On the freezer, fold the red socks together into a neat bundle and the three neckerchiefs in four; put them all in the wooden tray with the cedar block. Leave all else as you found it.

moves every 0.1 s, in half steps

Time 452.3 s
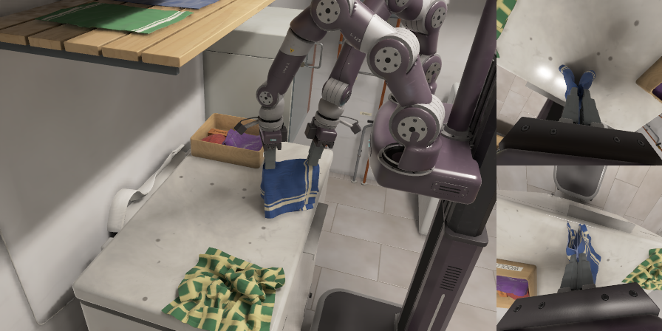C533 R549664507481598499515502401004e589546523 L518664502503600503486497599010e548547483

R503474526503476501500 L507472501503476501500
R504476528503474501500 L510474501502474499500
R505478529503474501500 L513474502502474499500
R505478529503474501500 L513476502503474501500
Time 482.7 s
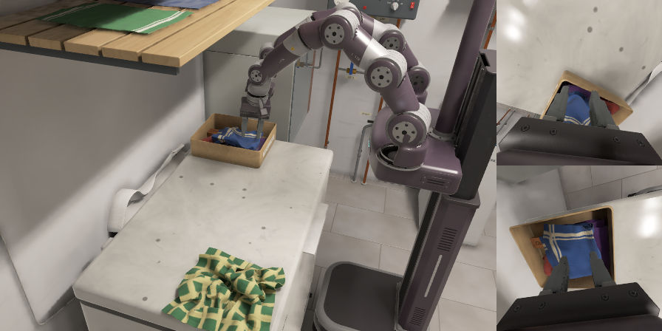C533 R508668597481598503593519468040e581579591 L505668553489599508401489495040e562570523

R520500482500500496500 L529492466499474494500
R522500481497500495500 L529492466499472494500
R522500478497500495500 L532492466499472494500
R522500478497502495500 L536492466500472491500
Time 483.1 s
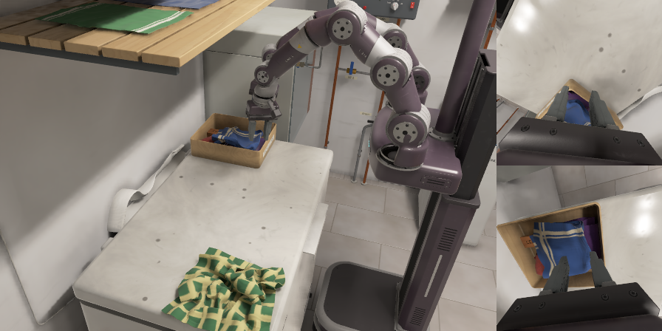C533 R513668592485599502593515467040e582577589 L512666546492600506404494474040e565566520

R522500478497502495500 L536492466500470491500
R522500478499500494500 L537494468498468492500
R521502477497500495500 L539494472499468494500
R521502477497500495500 L542494472499468494500
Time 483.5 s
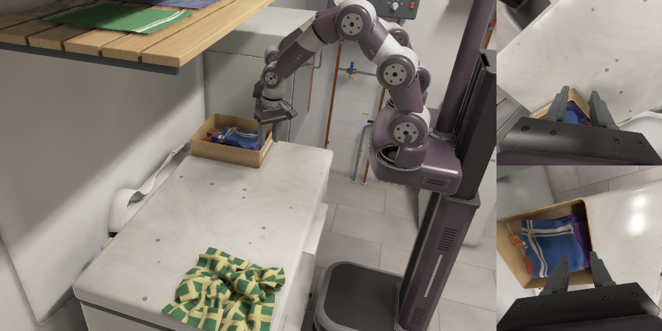C533 R517669587489599500594510466040e583576587 L520665539496600504413499451040e569562516

R521502477497500495500 L542494472499468494500
R521504477 L540492473498468496500
R519506476496500497500 L538494474497468499500
R519506476495500496500 L539494476497468499500
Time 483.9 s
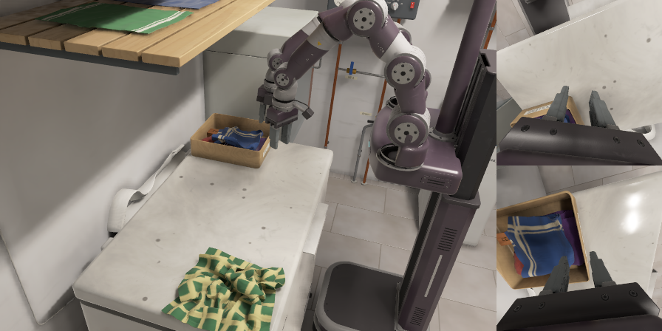C533 R521670582492600498594507466040e584575585 L528664533497600503428500431040e575558513

R519506476497500495500 L539494476498470496500
R517508477498500496500 L538494477498470496500
R516508480496500497500 L537494480499472498500
R516508480496500497500 L538496481499472498500
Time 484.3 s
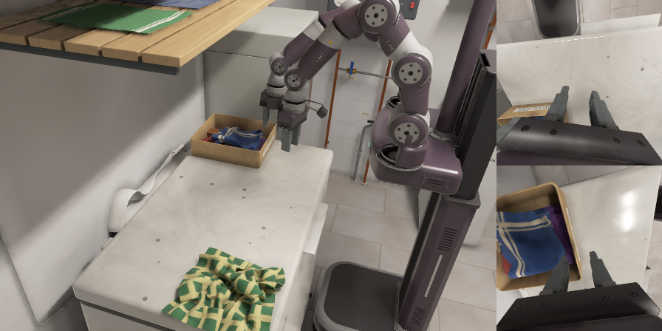C533 R524672577495600496594504466040e584575583 L536663528498600502445500416040e581555510

R516508480498500496500 L537496484498472496500
R514508481498500496500 L533496486496474497500
R513508482496500497500 L532496487497476499500
R512506484496500497500 L528496489499480498500
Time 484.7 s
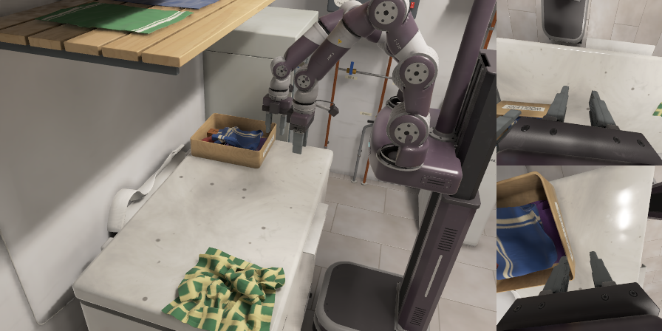C533 R527675573497600494594501466040e584575581 L543663525499600500463500407040e586553508

R509504491 L518498495499488498500
L508498498
hold
hold
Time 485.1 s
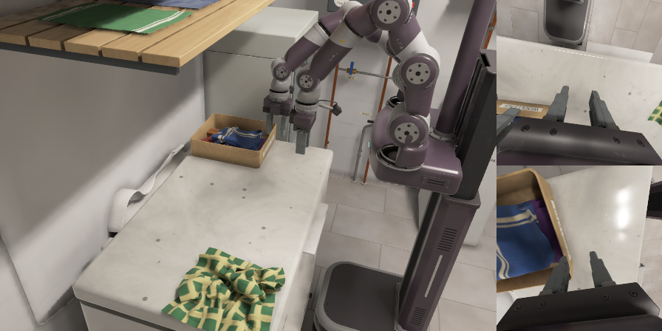C533 R527675572498600493594500466040e584576581 L544663524500600499466500406040e587553507

hold
hold
B500502500
B500508500
B500516500
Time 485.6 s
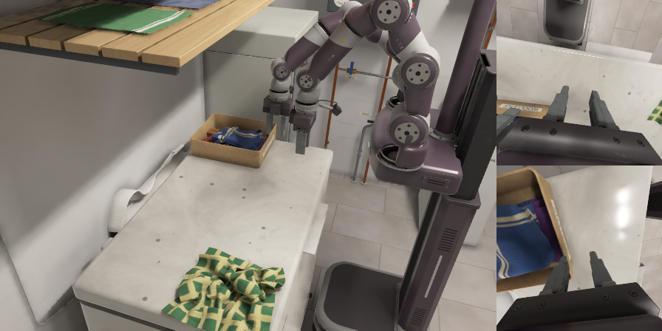C533 R527675571497600493594500466040e583576580 L544663524500600499466499406040e586553506

B500524500
B500532501
B500540501
B500547501
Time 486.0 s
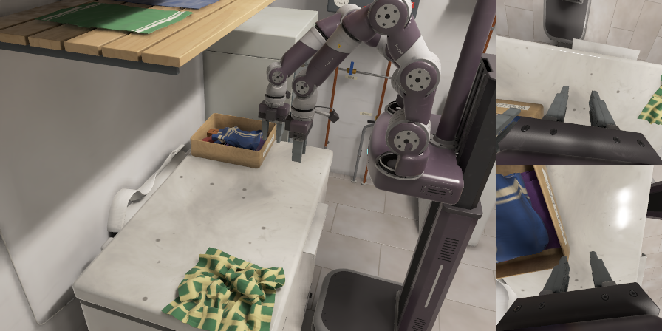C533 R522675558497600493594500466040e579576567 L539663510500600499466499406040e582553493

B500552501
B500556501
B500561501
B500565501
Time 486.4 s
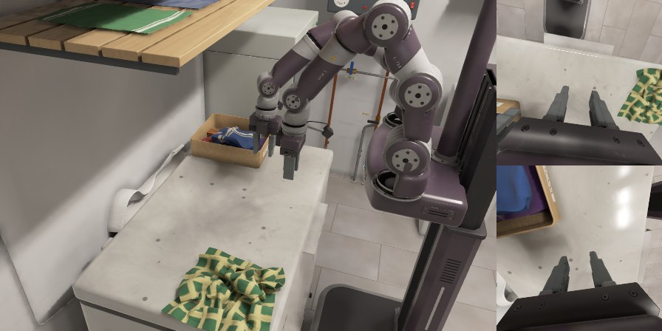C533 R514675534497600493594500467040e570576543 L531663487500600499467499406040e574553470

B500568501
B500569501
B500569502
B500568502
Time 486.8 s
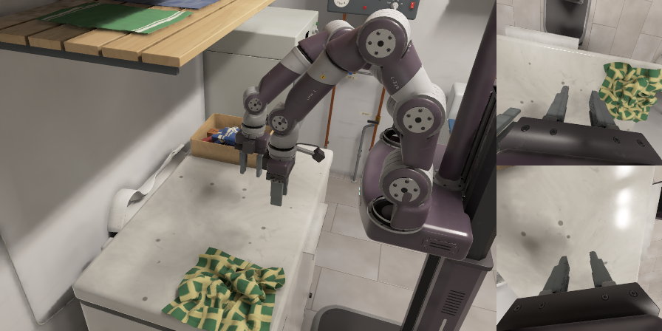C533 R503675504498600493594500467040e560576514 L521663457500600500467500406040e563553441

B500567501
B500564501
B500561501
B500556501
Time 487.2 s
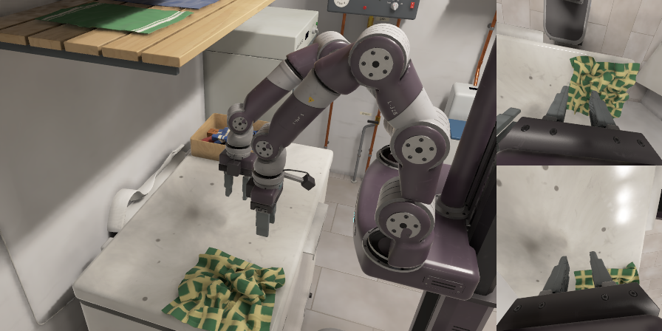C533 R495675480498600493595500467040e550576487 L512663432500600500467500406040e554553413

B499551501
B499544501
B500537501
B501530500
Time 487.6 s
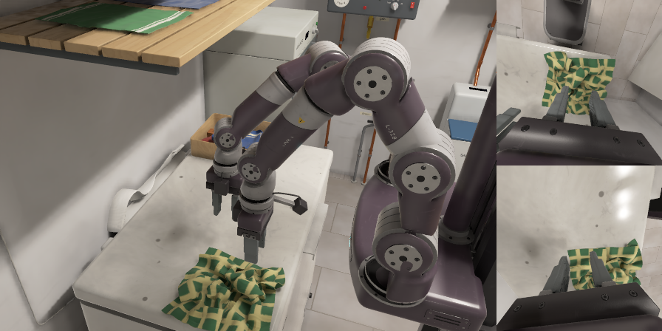C533 R488675459498600493595500468040e544576468 L506663412500600500468500405040e548553394

R502498504 B500523500
B500514500
B500506500
hold
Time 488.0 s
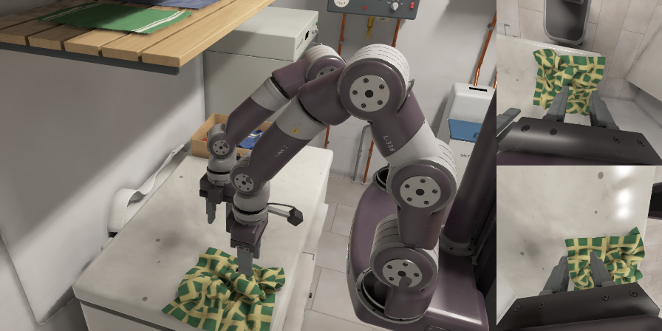C533 R485675451498600494595500468040e541576461 L502663403500600500468500405040e545553388

hold
hold
hold
R498514496500502500500
